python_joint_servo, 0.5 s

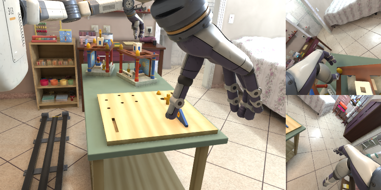R joints 5 110 -2 116 -89 51 -149, 484 -419 287, 0 0 -100, 100 0 0, 96, tips 15 -12 123, 21 106 124, 4 106 125, -13 107 122, -28 104 102. L joints 85 61 -67 48 57 -68 32, 644 671 249, 3 0 -100, -72 -70 -2, 35, tips 15 -22 125, 24 -72 125, 7 -72 126, -10 -41 66, -21 -39 59. Torso joints 672. Base. Camera 294 -704 439, 26 89 -38, 96 -26 5
right.servo_j([0.087, 1.921, -0.043, 2.024, -1.551, 0.884, -2.600])
right.gripper.move(0.096)
right.move_thumb(0.015, -0.012, 0.123)
right.move_index(0.021, 0.106, 0.124)
right.move_middle(0.004, 0.106, 0.125)
right.move_ring(-0.013, 0.107, 0.122)
right.move_little(-0.028, 0.104, 0.102)
left.servo_j([1.478, 1.056, -1.177, 0.840, 0.999, -1.187, 0.558])
left.gripper.move(0.035)
left.move_thumb(0.015, -0.022, 0.125)
left.move_index(0.024, -0.072, 0.125)
left.move_middle(0.007, -0.072, 0.126)
left.move_ring(-0.010, -0.041, 0.066)
left.move_little(-0.021, -0.039, 0.059)
torso.move(0.672)
base.move(0.000, 0.000, 0.000)

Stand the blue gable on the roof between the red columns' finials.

right.servo_j([0.087, 1.921, -0.044, 2.024, -1.551, 0.884, -2.601])
left.servo_j([1.454, 1.111, -1.212, 1.257, 0.997, -1.301, 0.768])
left.gripper.move(0.034)
